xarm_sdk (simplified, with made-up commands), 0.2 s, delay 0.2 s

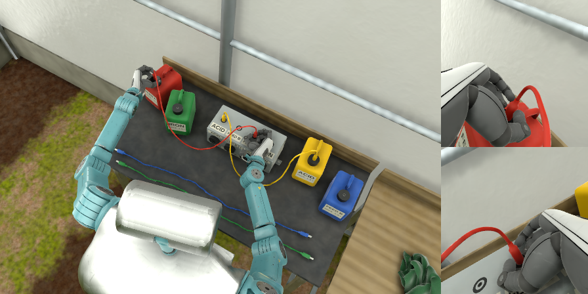R 645 48 941, 56 75 -35, 81 -59 3, 14, tips 17 26 106, 17 68 108, 6 44 74. L 653 496 989, 84 -40 -36, -44 -90 -3, 10, tips 18 -29 107, 17 -64 108, 6 -44 75. Base. Camera -94 -188 2305, 40 21 -89, 50 -86 3
right.set_servo_cartesian([645.0, 47.6, 940.8, 175.0, -69.2, 58.6])
right.set_gripper_position(127)
right.move_thumb(17.3, 26.5, 106.5)
right.move_index(17.4, 67.8, 107.9)
right.move_middle(6.4, 43.8, 73.9)
left.set_servo_cartesian([653.0, 495.9, 989.4, -176.0, -68.6, -30.0])
left.set_gripper_position(89)
left.move_thumb(17.8, -29.2, 106.8)
left.move_index(17.5, -64.5, 108.1)
left.move_middle(6.2, -44.0, 75.4)
base.move(0.0, 0.0, 0.0)

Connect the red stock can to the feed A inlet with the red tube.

right.set_servo_cartesian([645.0, 47.6, 940.6, 175.0, -69.2, 58.6])
right.move_thumb(17.4, 26.1, 106.3)
right.move_index(17.2, 67.9, 107.6)
right.move_middle(6.4, 43.7, 73.3)
left.set_servo_cartesian([650.5, 499.1, 1001.9, -179.5, -74.9, -26.6])
left.set_gripper_position(90)
left.move_thumb(17.5, -28.7, 106.5)
left.move_index(17.2, -64.2, 108.0)
left.move_middle(6.2, -44.0, 74.4)
